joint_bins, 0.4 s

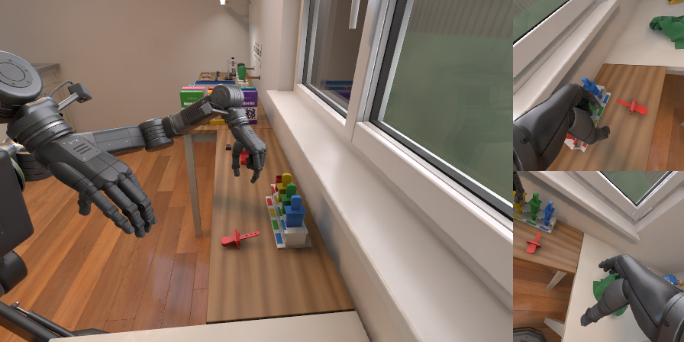R joints 131 12 -82 101 -94 98 -91, 434 46 262, 0 0 -100, 100 0 0, 96, tips 15 -12 123, 21 106 124, 4 106 125, -13 107 122, -28 104 102. L joints 84 60 -43 79 91 -86 -5, 564 383 163, -8 -17 -98, -91 41 1, 26, tips 15 -18 124, 15 -75 125, 6 -43 75, -10 -41 66, -21 -39 59. Torso joints 184. Camera 723 -244 539, -17 86 -49, 98 21 2

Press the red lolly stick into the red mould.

128 128 128 128 128 128 128 255 128 128 128 128 128 128 128 128 128 128 128 128 128 128 128 116 134 124 199 107 143 108 69 128 128 128 128 128 128 128 128 128 128 128 128 128 128 128 128
